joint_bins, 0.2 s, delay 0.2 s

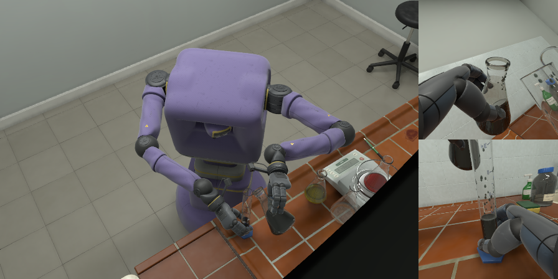R joints 94 -1 -86 65 -121 24 -103, 635 204 38, -7 77 -63, 94 26 22, 20, tips 18 23 105, 26 58 106, 7 58 106. L joints 117 55 -90 112 10 -70 93, 679 286 249, 85 7 -52, -49 -24 -83, 47, tips 21 -4 106, 26 -66 107, 7 -66 107. Torso joints 214. Camera 1330 244 1291, -64 -15 -75, -20 98 -3

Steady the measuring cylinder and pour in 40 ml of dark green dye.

128 128 128 128 128 128 128 16 128 128 128 128 128 128 128 128 128 129 132 129 131 147 119 142 100 128 128 128 128 128 128 128 128 128 128
